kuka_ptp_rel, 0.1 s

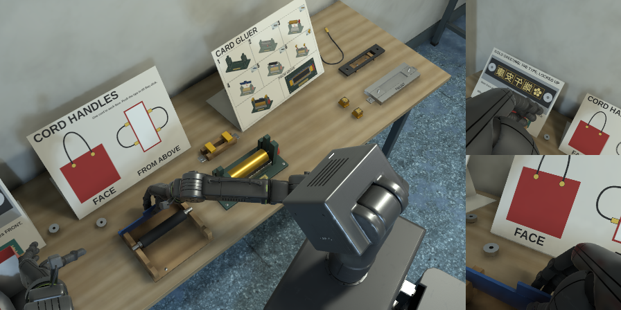R joints 26 16 -36 78 12 -48 63, 604 -86 67, 14 45 -88, 95 -30 0, 10, tips 13 28 105, 20 51 106, 6 51 106, -8 34 55, -18 32 50. L joints 51 68 -33 121 72 -60 94, 528 213 449, 24 -79 -57, -91 -39 16, 81, tips 13 10 103, 18 -89 104, 3 -89 105, -11 -90 102, -24 -88 86. Torso joints 840. Base. Camera 51 346 1303, 31 -48 -82, -84 -54 0

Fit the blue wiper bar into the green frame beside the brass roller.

R: GRIP(0.0)
R: SET_index({index_x 0.0, index_y -1.4, index_z 0.0})
R: SET_middle({middle_x 0.0, middle_y -1.5, middle_z 0.0})
